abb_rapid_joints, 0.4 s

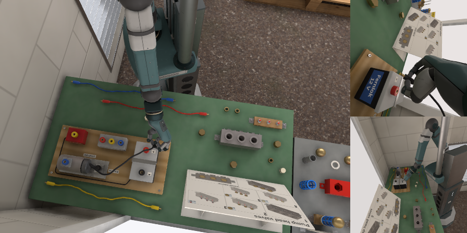R joints -82 23 140 -37 -59, 145 471 141, 57 39 -72, -58 82 -2, 0, tips 18 35 105, 19 56 108, 6 45 63. Torso joints 700. Base. Camera 120 675 1174, -8 -28 -96, -97 26 1
MoveAbsJ [-82.3,22.8,139.9,-37.0,-58.8], vmax, fine, tool0;
g_MoveTo 0.5;
Set_thumb [17.8,35.0,105.5];
Set_index [18.5,56.3,107.8];
Set_middle [6.4,44.6,63.2];
Set_torso [699.7];
Set_base [0.0,0.0,0.0];

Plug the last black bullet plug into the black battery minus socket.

MoveAbsJ [-77.5,33.4,134.1,-60.6,-76.8], vmax, fine, tool0;
g_MoveTo 0.0;
Set_thumb [20.6,54.0,94.0];
Set_index [23.7,36.2,92.9];
Set_middle [6.4,44.6,63.1];
Set_base [-0.1,0.0,0.0];
